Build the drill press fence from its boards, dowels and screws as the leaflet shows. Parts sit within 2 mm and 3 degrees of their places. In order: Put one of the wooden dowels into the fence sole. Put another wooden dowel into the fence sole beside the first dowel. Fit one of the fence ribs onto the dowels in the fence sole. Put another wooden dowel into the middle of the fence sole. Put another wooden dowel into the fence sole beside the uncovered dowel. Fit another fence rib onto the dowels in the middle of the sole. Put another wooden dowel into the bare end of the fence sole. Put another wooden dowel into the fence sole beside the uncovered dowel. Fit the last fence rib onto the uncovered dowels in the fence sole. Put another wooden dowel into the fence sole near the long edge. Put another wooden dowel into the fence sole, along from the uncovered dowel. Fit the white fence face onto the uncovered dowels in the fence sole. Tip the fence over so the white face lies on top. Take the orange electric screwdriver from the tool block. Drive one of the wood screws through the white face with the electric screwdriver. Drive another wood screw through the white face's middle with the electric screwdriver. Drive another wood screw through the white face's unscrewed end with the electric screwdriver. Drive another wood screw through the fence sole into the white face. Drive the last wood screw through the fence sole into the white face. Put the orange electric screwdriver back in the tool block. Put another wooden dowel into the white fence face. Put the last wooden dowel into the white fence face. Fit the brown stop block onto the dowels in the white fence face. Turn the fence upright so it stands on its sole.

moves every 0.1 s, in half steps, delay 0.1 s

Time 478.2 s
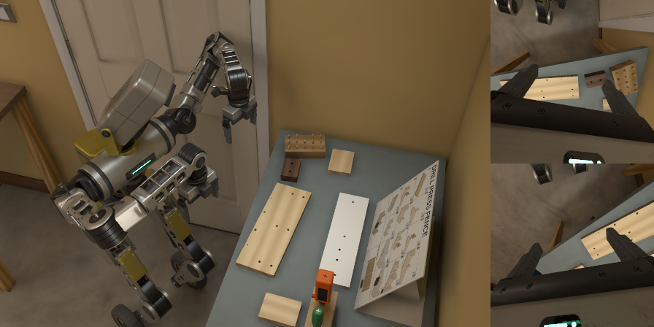C546 R448807499500600500566500575110e396762450 L477802574500600500566500575110e459763642

hold
R500496500 L500496500
R500486500e500486500 L500486500e500486500
R500472500e500470500 L500472500e500472500
R500460500e500460500 L500460500e500460500
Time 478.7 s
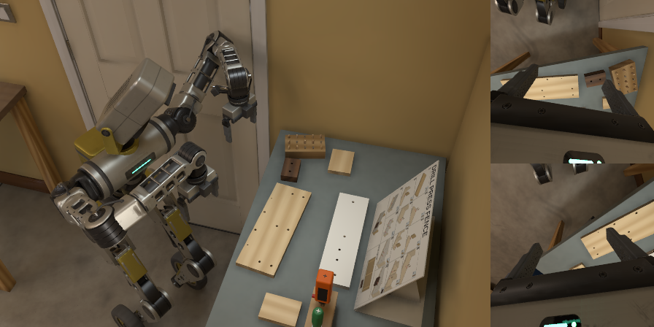C546 R448805499500600500566500575110e396761450 L477799574500600500566500575110e459761642

R500450500e499456502 L500450500e498454499
R500450500e499456502 L500450500e498454499
R500456500e500458500 L500456500e500458500
R500460500e500460500 L500460500e500458500
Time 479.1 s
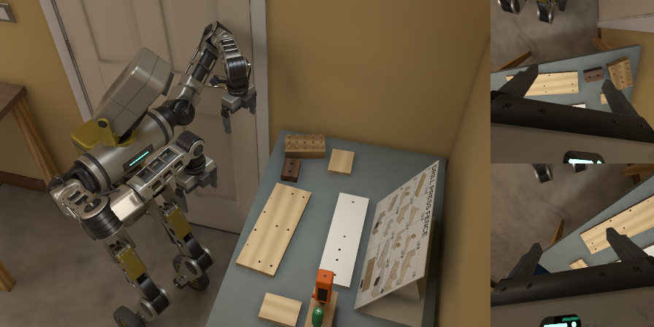C546 R448795499500600500566500575110e396752450 L477789574500600500566500575110e458752642

R500460500e500460500 L500460500e500460500
R500460500e500460500 L500460500e500460500
R500460500e500460500 L500460500e500460500
R500460500e500460500 L500460500e500458500
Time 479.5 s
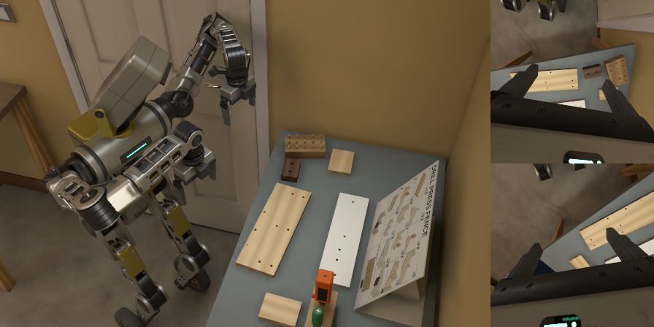C546 R448786499500600500566500575110e396743450 L477780574500600500566500575110e458743642

R500460500e500458500 L500460500e500458500
R500458500e500458500 L500458500e500458500
R500460500e500458500 L500460500e500460500
R500466500e501462498 L500466500e502464501
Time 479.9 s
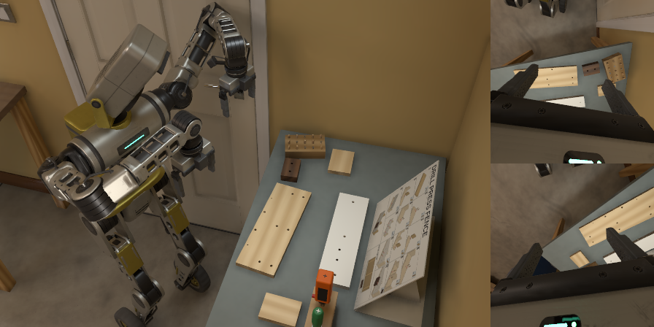C546 R448777499500600500566500575110e396734450 L477771574500600500566500575110e458734642

R500480500e502472497 L500480500e503474502
hold
hold
hold
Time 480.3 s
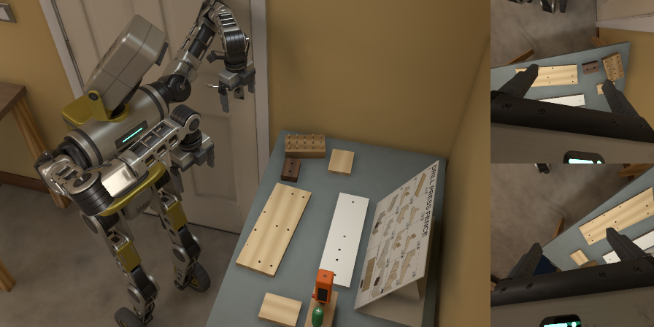C546 R448774499500600500566500575110e397729449 L477768574500600500566500575110e459729642

hold
L500498500
R498498499500502500500 L517506497501498496500
R496500492503510500500 L558522490499496487500
R490502483504520498500 L594534485498492479500
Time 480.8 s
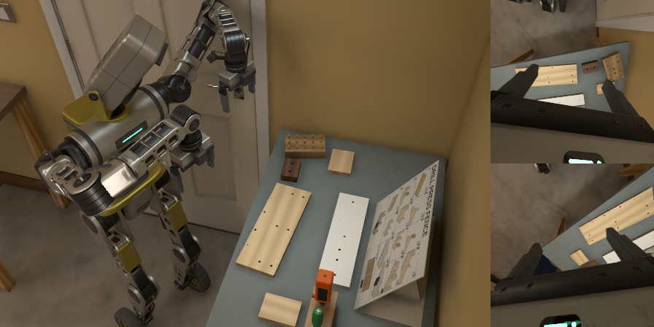C546 R448773499500600500566500575110e396729449 L478768574501600500566499575110e459729642

R486506475507528497500 L607540487498492474500
R482506470508534499500 L607542490501494471500
R480506469508536499500 L608544492500494468500
R483506469508536499500 L607544497500496468500
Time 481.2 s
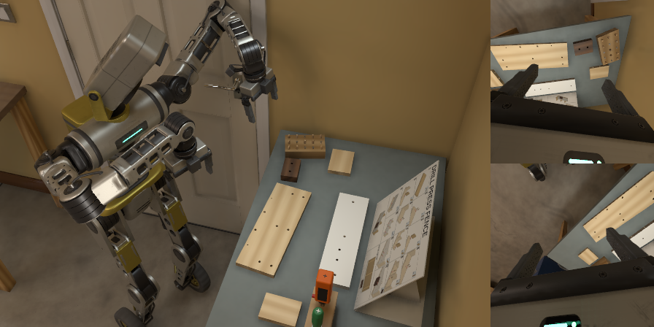C546 R445774495502600504579496561110e391730444 L499777572518598500561489578110e465730639

R483504469509536497500 L607546501501498467500
R480504469508536496500 L607548504502500465500
R480506469507536497500 L604548504502502465500
R483506469508536499500e452502478 L603548506504506463500
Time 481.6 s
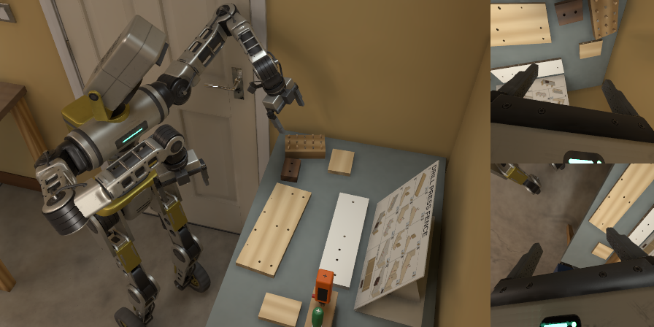C546 R440776487507599510594490533110e379732437 L525788572543590502555472579110e472735636

R483504469508536499500e450502480 L597546507505510462500
R481504467508536499500 L587544505506514463500
R481504467507536497500 L577542502507518466500
R483506469508536496500 L567542498506520467500
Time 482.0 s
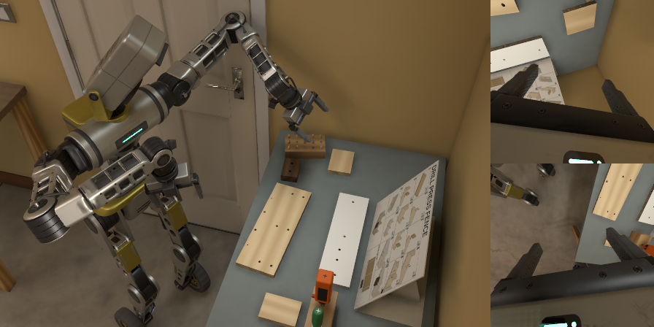C546 R436777480512598514599487506110e369734433 L544798573565576501551455573110e476742635

R483506469509536497500 L556538493505522469500
R481506467508536499500 L544536487506524470500
R481504467508536499500 L534536480507528473500
R481504467507536497500 L524536476507530476500
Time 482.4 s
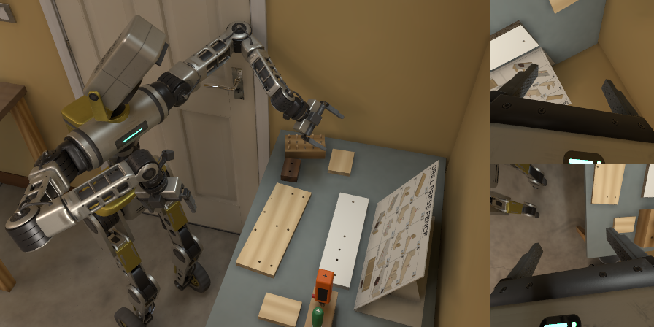C546 R432778473518597516597486479110e359737430 L555806571579561492552441562110e478753636

R481506467507536497500 L515534469505532479500
R484504467509536497500 L505532462504532481500
R482504466509536497500 L497530456504534483500
R482506466507536497500 L489530453504534483500
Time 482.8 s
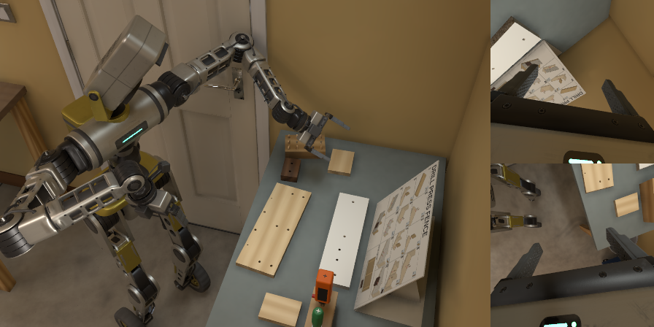C546 R429779467524596516589486456110e352739429 L558812565583550477554432549110e478761637

R482506466507536497500e456508501 L481530450503534485500
R481504467508536499500e454508502 L475530446502536490500
R482504466508536499500e457514502 L470526442502536490500
R482506466508536496500e461516504 L466524440501536491500
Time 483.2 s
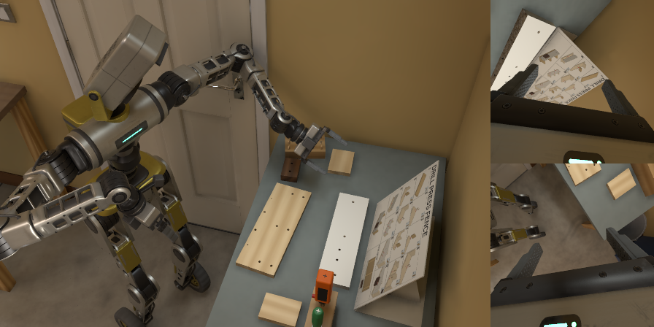C546 R425780459530594514571488430110e340742429 L553820553579542455558424530110e476774637

R482506466508536496500e459512506 L460522438500538493500
R481504467508536499500 L456518437500538493500
R482504466508536499500 L451518437500538493500
R482506466507536497500 L449516437500538493500
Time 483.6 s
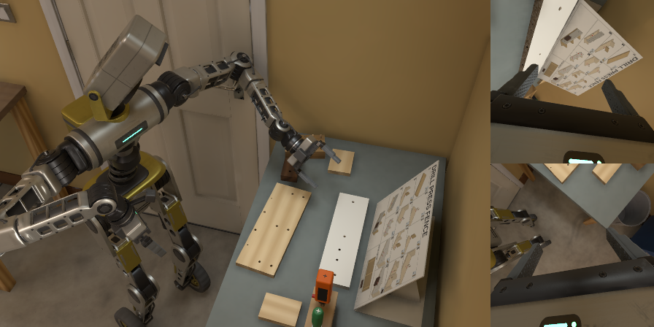C546 R421781452535593512552491415110e333744430 L546824542568539437559421515110e475779635

R481506465507536497500 L446512438499536494500
R481506465508536499500 L443510438501536496500
R482506466509536497500 L439508438501538496500
R485504470507530497500 L447504451501532496500
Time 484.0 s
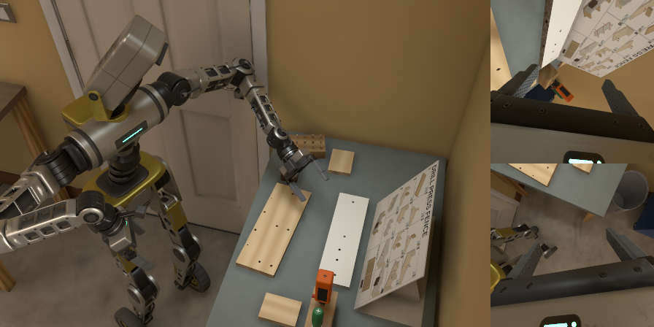C546 R417782444540591506524497403110e324749432 L533827526547536420557418496110e478783631

R491502484503516500500 L471502475500518497500
L492500494
R502500501500500500500
R500500500
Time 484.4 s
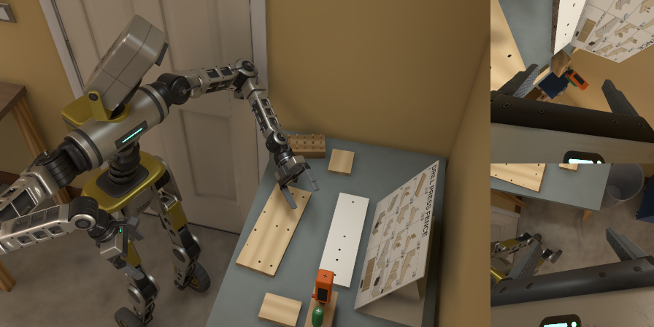C546 R415783441541591504513499401110e323750432 L527828521538535415555417490110e479783630

R497500498500502500500 L491500491500506500500
R494502491501510498500 L466500469501520498500
R495502487503512500500 L446498452501532496500
R494502491503508500500 L435496450502538494500
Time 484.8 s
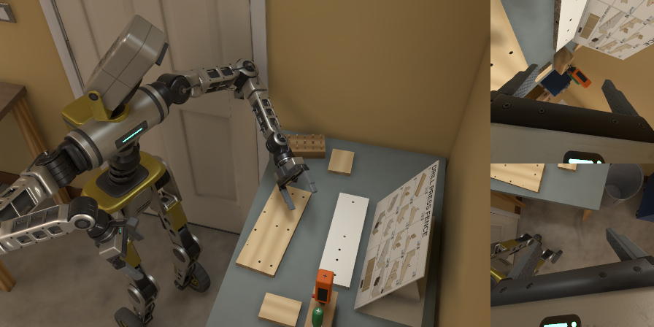C546 R415783440542591503510499401110e322750433 L524828519533535412553417486110e480782629

L433498453502538494500
L435494457503536492500
L435494460505538493500
L438490464505538493500
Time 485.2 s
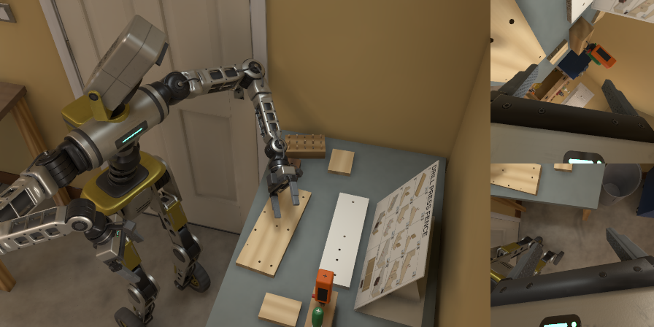C546 R414783439542591503507500400110e321751433 L510827508510535407544414472110e486778622

L440490468506536492500
L441490473507536490500
L443488477507536490500
L447488482508536489500
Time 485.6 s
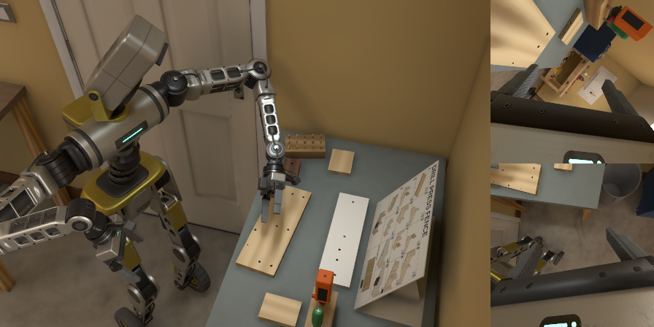C546 R414783439542591503507500400110e321751433 L497825501487539409529414459110e491773615

L449486486510536490500
L454486490511534488500
L459486493512532486500
L464484499513532485500
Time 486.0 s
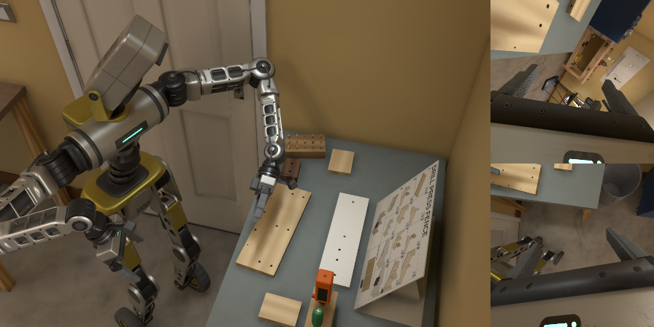C546 R414783439542591503507500400110e321751433 L486822498468547418509415448110e495767608

L468484504513532485500
L474484509514530483500
L479482512515528481500
L486480517517528480500e503456478
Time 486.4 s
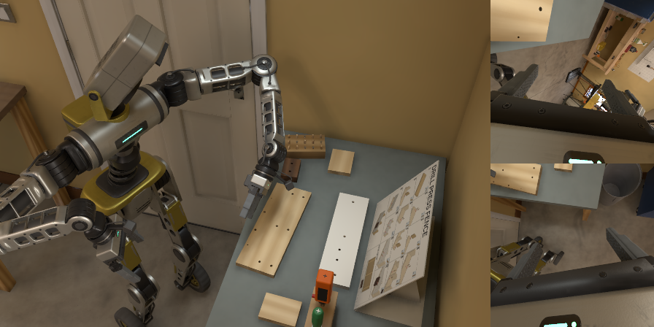C546 R414783439542591503507500400110e321751433 L479818499457559432486421440110e497759603

L492480521519526479500e500452478
L497478525520524478500e498452482
L504476529520522478500
L512470532522520476500
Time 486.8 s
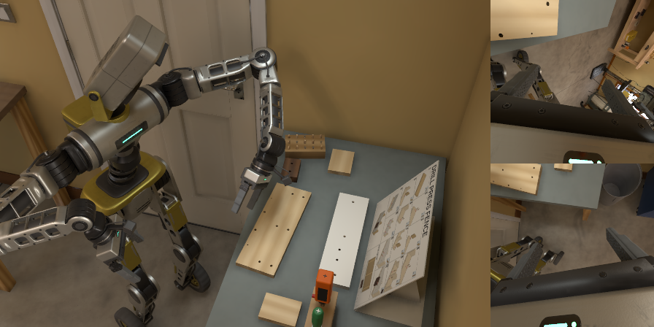C546 R414783439542591503507500400110e321751433 L477814503456574450463434435110e497750599

L516468536523516474500
L521464539523514474500
L525458544524512473500
L532452549524508473500
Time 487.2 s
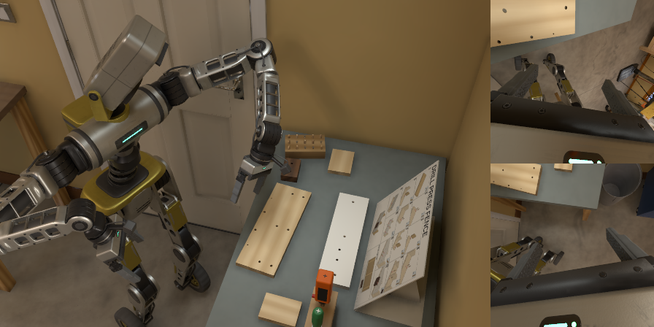C546 R414783439542591503507500400110e321751433 L482806512467590470442456432110e495738598

L534448553524506473500e485468514
L536442557527502472500e485472514
L535436561527498472500
L533428565525496471500
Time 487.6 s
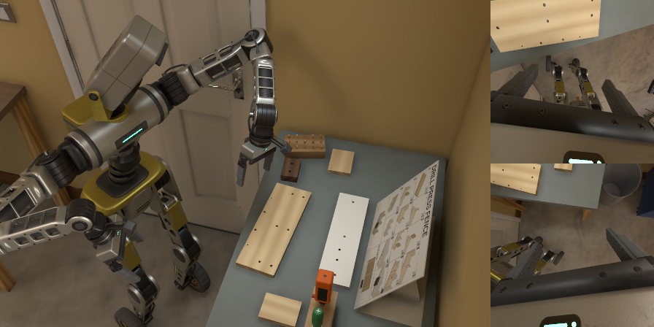C546 R414783439542591503507500400110e321751433 L489794524486598489433482428110e491731602

L528436558522494476500
L516464533
R503500500
hold
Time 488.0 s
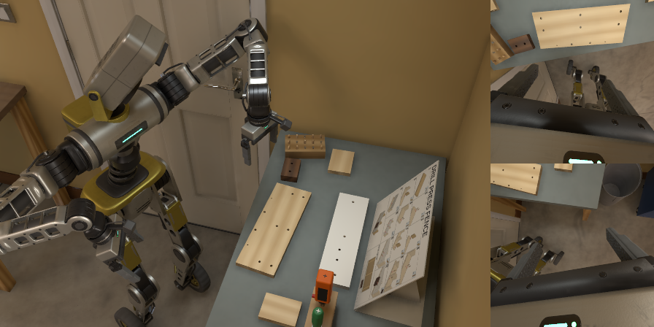C546 R414783439542591503507500400110e321751433 L494784533500600500435500424110e489728605

hold
hold
hold
B505500501
B516500502
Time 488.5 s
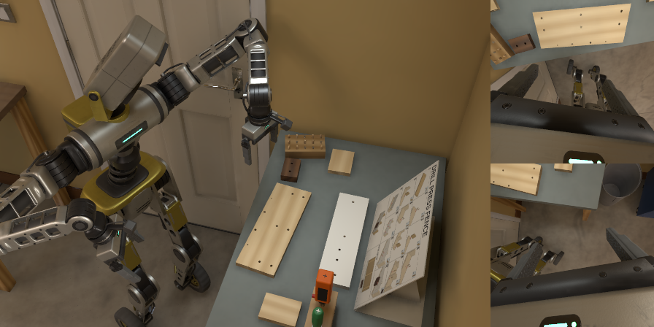C546 R414783439542591503507500400110e321751433 L494784533499600500434500425110e489728605

B529500504
B542500505
B552500507
B559501508
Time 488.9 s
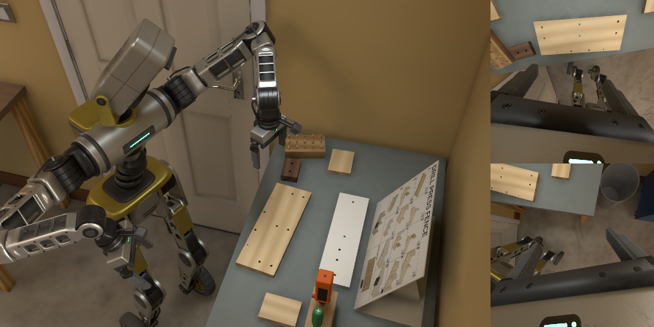C546 R424783433542590503508500400110e331751425 L502784527500600500435500424110e496728599

B563501509
B564501508
B562500508
B556500508
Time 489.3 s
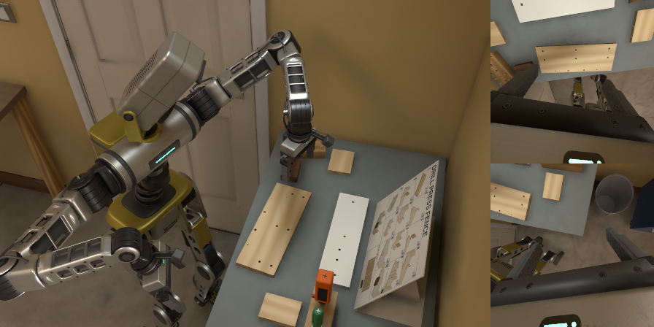C546 R450783414542591504510500401110e360751402 L526784511499600500437500422110e520728581

B549500507
B539500505
B527500504
B513500502
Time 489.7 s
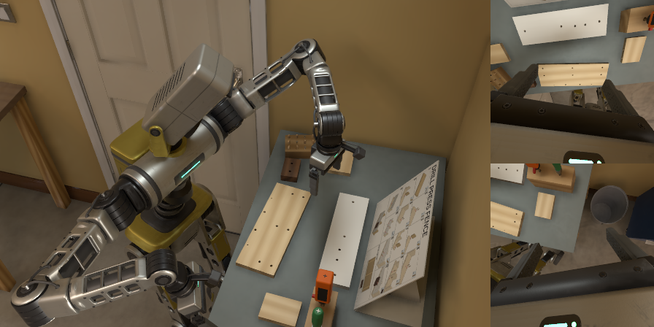C546 R466783403542591505512500401110e373751392 L540784501499600500439500421110e531728573

B503500504
B499500513
B500500527
L502502501 B502500540
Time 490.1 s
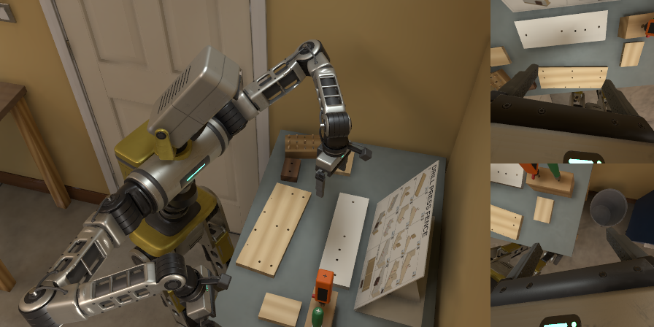C546 R470783402542591506514500401110e378751389 L542784502499600500440500420110e532728573

B503500551
R502500501 L500500503 B503500561
B503500569
R502500501 B503500574
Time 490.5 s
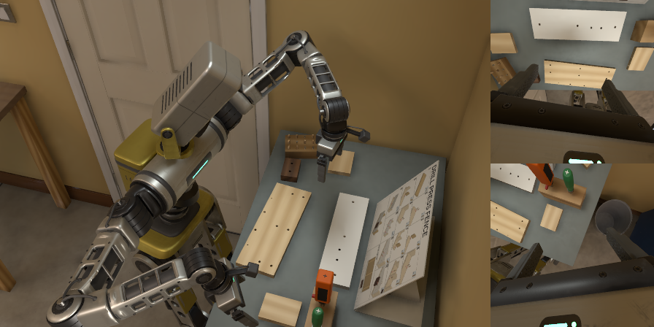C546 R487783409541591512528500404110e397751383 L543784518499600500452500412110e523728587

L499500502501500498500 B503501576
B503501576
B502500574
B502500569
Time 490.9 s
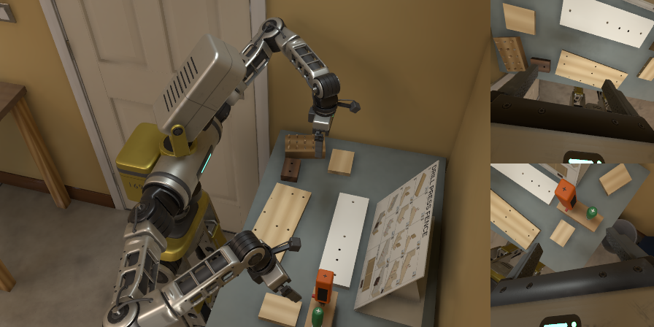C546 R512783427536591522551500414110e435750379 L539784547500600500476500403110e499728610

B502500562
L501500498 B502500552
B501500541
R498500499 B501500529
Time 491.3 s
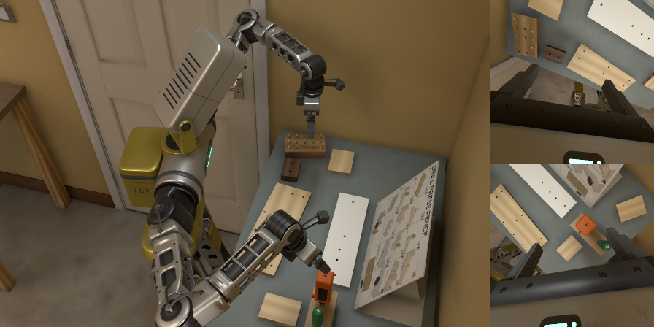C546 R524783441532591527564500424110e453750381 L532784564500600500492500400110e485728619

B501500516
R498500496 L501500498
R500500497
hold
